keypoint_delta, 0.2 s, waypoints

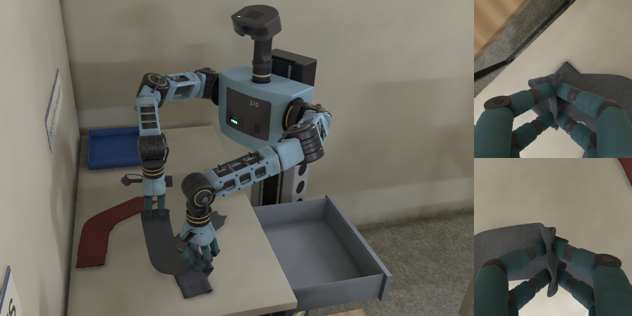R -215 817 1106, 0 100 0, -11 0 99, 0, tips 19 -11 127, 19 5 126, -19 8 127, -19 -8 128. L -72 817 896, 0 100 0, -89 0 45, 0, tips 18 10 128, 19 -6 126, -19 -5 127, -19 8 128. Base. Camera 1741, 2 49 87, 100 -3 0

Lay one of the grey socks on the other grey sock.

R529500525496499501503499501t499524486i500467474m500465472r500536472 L488500516501500503497500497t501474484i500533474m500533473r500465471 B500500500
